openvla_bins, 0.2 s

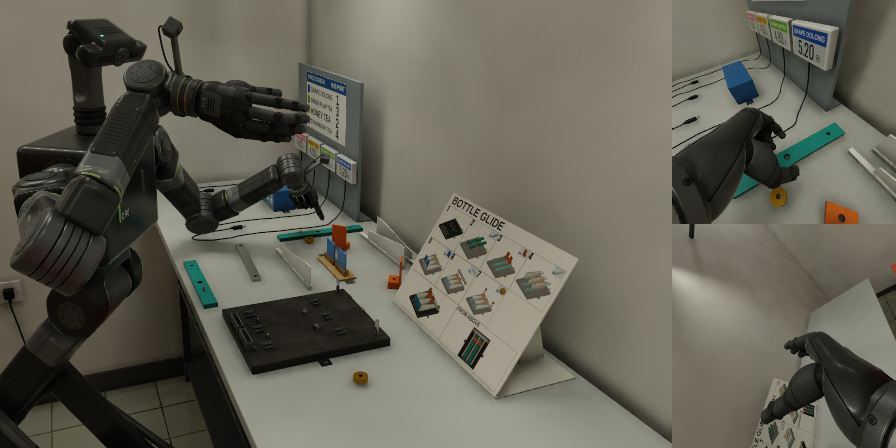R -76 -194 1017, 90 -3 44, 42 40 -82, 96, tips 15 -12 123, 21 106 124, 4 106 125, -13 107 122, -28 104 102. L -51 -35 1935, 43 81 40, 22 34 -91, 31, tips 15 -15 124, 15 -79 125, 6 -43 75, -10 -40 66, -22 -39 60. Base. Camera 721, 2 -94 -35

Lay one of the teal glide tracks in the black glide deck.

128 128 128 128 128 128 255 128 128 128 128 128 128 128 128 128 128 128 128 128 128 128 129 136 138 128 109 121 85 128 128 128 128 128 128 128 128 128 128 128 128 128 128 128 128 128 128
